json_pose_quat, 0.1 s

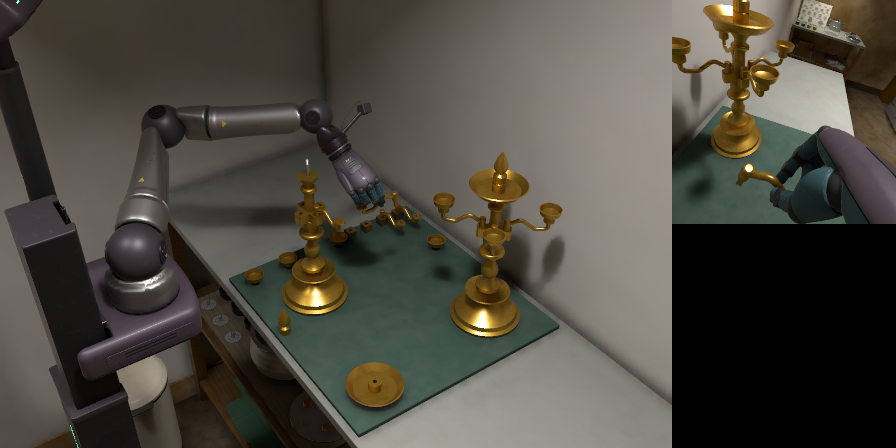R 606 -53 273, 38 -3 -93, -9 -100 0, 0, tips 15 38 125, 16 58 125, 7 45 65, -10 42 58, -22 41 53. Base. Camera -218 -1239 1258, 42 69 -59, 85 -53 -3
{"arm": {"position": [0.606, -0.053, 0.273], "rotation": [0.009, 0.980, -0.042, 0.192], "gripper": 0.000, "thumb": [0.015, 0.038, 0.125], "index": [0.016, 0.058, 0.125], "middle": [0.007, 0.045, 0.065], "ring": [-0.010, 0.042, 0.058], "little": [-0.022, 0.041, 0.053]}, "base": [0.000, 0.000, 0.000]}

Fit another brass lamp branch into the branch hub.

{"arm": {"position": [0.548, -0.072, 0.332], "rotation": [0.010, 0.985, -0.046, 0.166], "thumb": [0.016, 0.045, 0.122], "index": [0.017, 0.052, 0.123], "middle": [0.006, 0.045, 0.065], "ring": [-0.011, 0.042, 0.058], "little": [-0.021, 0.040, 0.053]}}
